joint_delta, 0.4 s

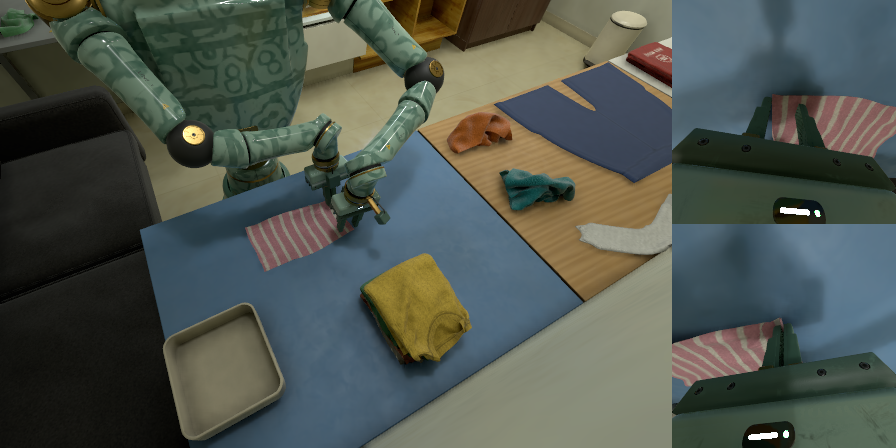R joints 60 -19 -106 73 76 -96 125, 302 169 15, 21 1 -98, -10 99 -1, 2. L joints 51 42 -75 101 89 -92 -92, 400 182 25, -5 -12 -99, 9 -99 12, 34. Torso joints 382. Base. Camera 837 -35 746, -52 22 -83, 36 93 2

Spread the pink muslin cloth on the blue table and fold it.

R509507507519509489514502 L495503500502495505497500 B500500500
